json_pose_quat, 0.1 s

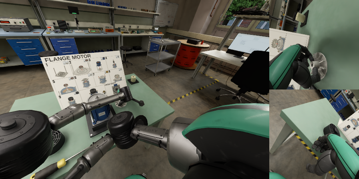R 266 196 29, 2 -9 -100, 99 16 1, 48, tips 15 15 124, 21 78 125, 4 78 125, -13 79 121, -27 81 109. L 537 -235 12, 28 29 -92, -73 69 0, 8, tips 18 -31 106, 18 -65 108, 7 -43 68, -10 -40 61, -21 -40 55. Base. Head -33 32. Camera 137 -49 491, 62 -47 -63, -55 -83 8
{"right": {"position": [0.266, 0.196, 0.029], "rotation": [0.037, 0.648, 0.760, -0.026], "gripper": 0.048, "thumb": [0.015, 0.015, 0.124], "index": [0.021, 0.078, 0.125], "middle": [0.004, 0.078, 0.125], "ring": [-0.013, 0.079, 0.121], "little": [-0.027, 0.081, 0.109]}, "left": {"position": [0.537, -0.235, 0.012], "rotation": [0.189, -0.388, 0.898, 0.082], "gripper": 0.008, "thumb": [0.018, -0.031, 0.106], "index": [0.018, -0.065, 0.108], "middle": [0.007, -0.043, 0.068], "ring": [-0.010, -0.040, 0.061], "little": [-0.021, -0.040, 0.055]}, "base": [0.000, 0.000, 0.000], "head": [-0.584, 0.565]}

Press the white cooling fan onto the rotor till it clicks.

{"right": {"ring": [-0.013, 0.079, 0.122], "little": [-0.027, 0.080, 0.109]}, "left": {"position": [0.537, -0.235, 0.023], "gripper": 0.005, "thumb": [0.018, -0.032, 0.106], "index": [0.018, -0.063, 0.107], "middle": [0.007, -0.043, 0.067], "ring": [-0.010, -0.041, 0.060], "little": [-0.021, -0.040, 0.054]}}
